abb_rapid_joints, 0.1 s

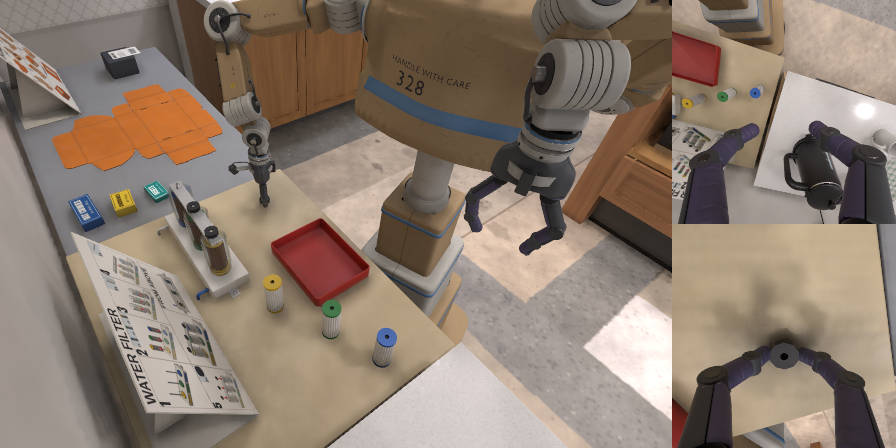R joints 65 67 -123 107 -37 -24 -104, 209 -420 20, 0 0 -100, -70 -71 0, 24, tips 0 -20 145, 0 20 146. L joints 137 20 -120 86 -84 44 57, 406 237 462, 0 0 -100, -1 100 0, 54, tips 0 35 146, 0 -35 147. Torso joints 635. Base. Camera 871 255 888, -58 -37 -72, -56 82 4
T_ROB_R: MoveAbsJ [65.3,66.7,-122.7,107.2,-37.0,-23.5,-103.8], vmax, fine, tool0;
T_ROB_R: g_MoveTo 24.2;
T_ROB_R: Set_thumb [0.0,-20.4,145.2];
T_ROB_R: Set_index [0.0,20.4,146.0];
T_ROB_L: MoveAbsJ [137.0,19.9,-119.8,86.1,-84.0,43.9,56.9], vmax, fine, tool0;
T_ROB_L: g_MoveTo 53.6;
T_ROB_L: Set_thumb [0.0,35.3,145.6];
T_ROB_L: Set_index [0.0,-34.9,146.5];
Set_torso [635.5];
Set_base [0.0,0.0,0.0];

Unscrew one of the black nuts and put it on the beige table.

T_ROB_R: MoveAbsJ [64.4,66.3,-122.8,106.4,-35.8,-23.5,-104.3], vmax, fine, tool0;
T_ROB_R: g_MoveTo 9.5;
T_ROB_R: Set_thumb [0.0,-16.4,144.2];
T_ROB_R: Set_index [0.0,14.4,144.1];
T_ROB_L: MoveAbsJ [137.1,20.0,-119.7,86.2,-84.0,43.9,57.0], vmax, fine, tool0;
T_ROB_L: g_MoveTo 53.7;
T_ROB_L: Set_thumb [0.0,35.5,145.6];
T_ROB_L: Set_index [0.0,-34.9,146.6];
